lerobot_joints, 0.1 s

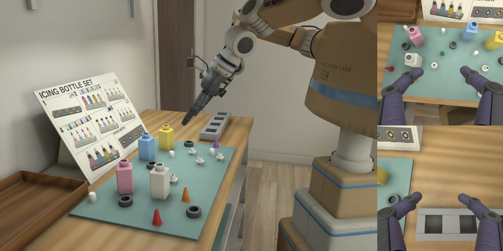R joints 114 31 -122 118 -76 -27 -70, 474 -319 113, 53 -26 -80, -43 -90 1, 63, tips 0 -40 146, 0 40 146. L joints 121 5 -120 80 -49 5 -118, 570 68 201, 51 -18 -84, -32 -95 0, 64, tips 0 44 147, 0 -37 147. Torso joints 459. Base. Camera 680 844 425, -13 -94 -30, -99 14 0
{"right_j1.pos": 114.1, "right_j2.pos": 31.3, "right_j3.pos": -122.4, "right_j4.pos": 117.7, "right_j5.pos": -75.9, "right_j6.pos": -27.1, "right_j7.pos": -69.8, "right_grip.pos": 50, "right_thumb_x.pos": 0.0, "right_thumb_y.pos": -40.1, "right_thumb_z.pos": 145.7, "right_index_x.pos": 0.0, "right_index_y.pos": 39.6, "right_index_z.pos": 146.0, "left_j1.pos": 121.3, "left_j2.pos": 4.7, "left_j3.pos": -120.4, "left_j4.pos": 79.8, "left_j5.pos": -49.5, "left_j6.pos": 5.2, "left_j7.pos": -118.4, "left_grip.pos": 51, "left_thumb_x.pos": 0.0, "left_thumb_y.pos": 43.6, "left_thumb_z.pos": 146.5, "left_index_x.pos": 0.0, "left_index_y.pos": -37.3, "left_index_z.pos": 146.9, "t1.pos": 458.8, "forward.pos": 0.0, "left.pos": 0.0, "turn_left.pos": 0.0}

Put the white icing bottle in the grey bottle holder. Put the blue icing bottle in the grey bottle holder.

{"right_j1.pos": 114.1, "right_j2.pos": 25.2, "right_j3.pos": -119.1, "right_j4.pos": 106.0, "right_j5.pos": -74.9, "right_j6.pos": -20.8, "right_j7.pos": -75.5, "right_grip.pos": 51, "right_thumb_x.pos": 0.0, "right_thumb_y.pos": -40.5, "right_thumb_z.pos": 145.6, "right_index_x.pos": 0.0, "right_index_y.pos": 39.7, "right_index_z.pos": 145.9, "left_j1.pos": 120.1, "left_j2.pos": 3.1, "left_j3.pos": -120.5, "left_j4.pos": 78.5, "left_j5.pos": -49.2, "left_j6.pos": 4.6, "left_j7.pos": -118.1, "left_grip.pos": 45, "left_thumb_x.pos": 0.0, "left_thumb_y.pos": 39.0, "left_thumb_z.pos": 145.9, "left_index_x.pos": 0.0, "left_index_y.pos": -36.8, "left_index_z.pos": 146.2, "t1.pos": 458.8, "forward.pos": 0.1, "left.pos": 0.1, "turn_left.pos": 0.0}
